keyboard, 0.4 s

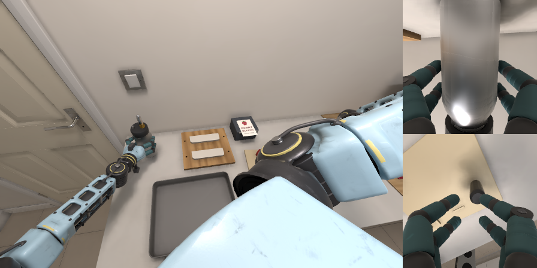R 440 519 299, -2 100 -2, 88 1 -48, 27, tips 19 -22 131, 19 21 131, -19 22 131, -19 -22 131. L -269 546 428, 8 35 93, -100 0 8, 71, tips 19 43 131, 19 -44 131, -19 -43 131, -19 43 131. Base. Head -47 49. Camera 643, 0 76 65, 100 0 0

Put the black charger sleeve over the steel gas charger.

R> d5 f10 s1 q1 L> x15
